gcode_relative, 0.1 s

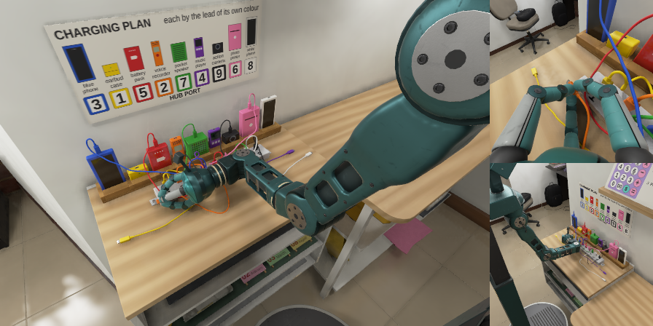R 513 208 43, 45 74 -49, 51 -67 -54, 2, tips 0 -3 147, 11 6 152, -11 7 152. Base. Camera 10 283 592, 61 -42 -67, -55 -83 1

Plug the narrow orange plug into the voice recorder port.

G91 G1 X0.2 Y0.1 Z2.9 A0.0 B0.0 C0.0 S11.5
